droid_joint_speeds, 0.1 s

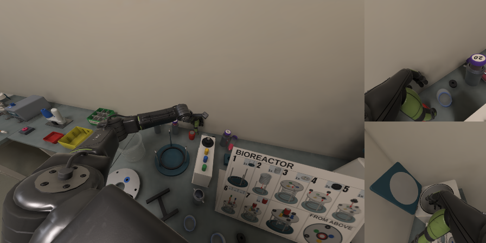R joints 25 95 30 140 -104 105 -36, 354 -377 1312, 85 21 -49, 16 -98 -15, 96, tips 15 -12 123, 21 106 124, 4 106 125, -13 107 122, -28 104 102. L joints 53 45 -63 91 45 -55 59, 584 201 890, 3 -27 -96, -99 -12 0, 61, tips 15 -8 124, 23 -84 126, 6 -84 125, -10 -41 66, -21 -39 60. Torso joints 459. Base. Head 30 44. Camera 94 40 1433, 63 36 -69, 50 -87 0

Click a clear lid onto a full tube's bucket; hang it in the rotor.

[0.00, 0.00, 0.00, 0.00, 0.00, 0.00, 0.00, 0.00, 0.000, 0.000, 0.000, 0.000, 0.000, 0.000, 0.000, 0.000, 0.000, 0.000, 0.000, 0.000, 0.000, 0.000, 0.000, 0.00, 0.00, 0.00, 0.00, 0.00, 0.00, 0.00, 0.42, 0.000, 0.029, -0.004, 0.000, -0.019, 0.000, 0.000, -0.029, 0.000, 0.000, 0.010, 0.020, 0.000, 0.010, 0.010, 0.000, 0.000, 0.000, 0.00, 0.00, 0.00]
